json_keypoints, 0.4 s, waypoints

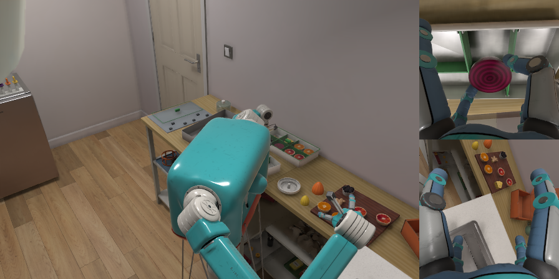R 425 -96 410, -4 77 -64, 100 3 -4, 126, tips 0 -73 123, 72 0 123, 0 72 123, -72 0 123. L -36 633 99, -5 -4 -100, 100 7 -6, 52, tips 0 33 123, 87 0 115, 0 -32 123, -87 0 116. Base. Camera 367 -912 1172, -35 77 -54, 92 40 -3
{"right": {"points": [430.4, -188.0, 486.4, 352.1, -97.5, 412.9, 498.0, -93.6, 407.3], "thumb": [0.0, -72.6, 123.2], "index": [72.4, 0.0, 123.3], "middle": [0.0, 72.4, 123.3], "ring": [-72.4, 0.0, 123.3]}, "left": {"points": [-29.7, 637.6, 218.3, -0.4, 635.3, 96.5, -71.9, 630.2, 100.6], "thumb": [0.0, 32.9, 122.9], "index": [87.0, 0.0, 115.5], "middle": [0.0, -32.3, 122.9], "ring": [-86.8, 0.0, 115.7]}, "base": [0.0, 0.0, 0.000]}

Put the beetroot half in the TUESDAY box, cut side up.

{"right": {"points": [430.6, -188.0, 486.4, 352.2, -97.5, 412.8, 498.2, -93.6, 407.3]}, "left": {"points": [-25.5, 639.2, 181.7, -2.4, 642.5, 60.6, -59.0, 637.5, 63.0], "thumb": [0.0, 29.1, 122.1], "index": [86.9, 0.0, 115.5], "middle": [0.0, -27.3, 121.4], "ring": [-86.7, 0.0, 115.8]}}
